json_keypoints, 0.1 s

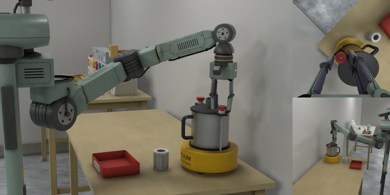R 806 11 261, 0 0 -100, -73 68 0, 40. Base. Camera 153 -1314 557, 27 95 -19, 96 -27 0
{"arm": {"points": [806.1, 10.5, 381.1, 828.1, -9.6, 261.1, 783.9, 31.2, 261.2]}, "base": [0.0, 0.0, 0.000]}

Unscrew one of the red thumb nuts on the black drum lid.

{"arm": {"points": [805.8, 10.3, 380.9, 814.5, -18.3, 260.8, 797.1, 39.4, 261.0]}, "base": [-0.1, 0.0, 0.000]}
